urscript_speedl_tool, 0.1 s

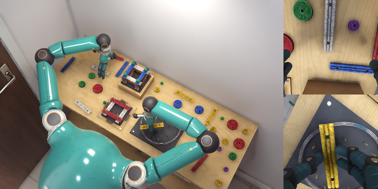R 12 1529 655, 0 100 1, -7 -1 100, 18, tips 0 -20 146, 12 15 147, -12 16 146. L -220 1535 1016, -1 100 0, 48 0 88, 126, tips 0 73 145, 12 -72 146, -12 -72 146. Base. Camera 1612, -2 88 48, 100 2 0

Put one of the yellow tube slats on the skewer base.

speedl(in_tool([0.000, 0.000, 0.000, 0.00, 0.00, 0.00]), a=5) # right
rq_move(248) # right
set_thumb([0.000, 0.000, 0.000]) # right
set_index([0.000, 0.000, 0.000]) # right
set_middle([0.000, 0.000, 0.000]) # right
speedl(in_tool([0.000, 0.000, 0.000, 0.00, 0.00, 0.00]), a=5) # left
rq_move(0) # left
set_thumb([0.000, 0.000, 0.000]) # left
set_index([0.000, 0.000, 0.000]) # left
set_middle([0.000, 0.000, 0.000]) # left
set_base([0.000, 0.023, 0.00])
